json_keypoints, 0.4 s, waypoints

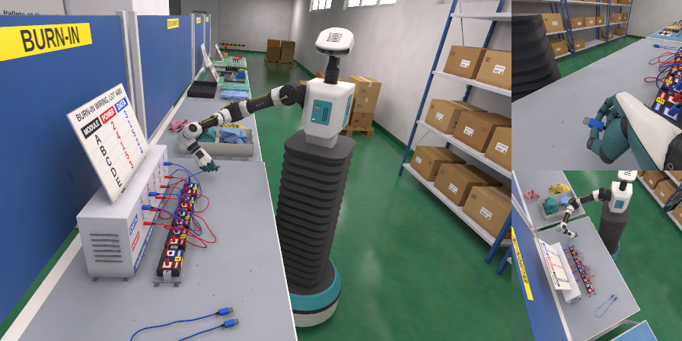R 270 -450 902, -49 31 -81, 57 82 -3, 4, tips 19 33 107, 19 58 108, 7 45 62, -10 42 56, -22 42 51. Base. Camera 1471 335 1619, -81 -38 -44, -45 89 8
{"arm": {"points": [329.3, -487.2, 1000.1, 263.7, -459.9, 902.6, 277.2, -440.3, 901.9], "thumb": [19.0, 32.6, 106.9], "index": [18.7, 57.8, 108.3], "middle": [6.5, 45.0, 62.5], "ring": [-9.9, 41.6, 56.2], "little": [-21.8, 41.7, 50.7]}, "base": [0.0, 0.0, 0.000]}

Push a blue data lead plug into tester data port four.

{"arm": {"points": [362.9, -502.0, 1034.4, 287.6, -471.2, 945.6, 302.7, -459.9, 938.9], "thumb": [18.4, 40.6, 102.4], "index": [20.3, 48.7, 103.1], "middle": [6.5, 44.6, 62.6], "ring": [-9.9, 42.9, 55.5], "little": [-21.4, 41.7, 50.5]}, "base": [0.1, 0.1, 0.001]}
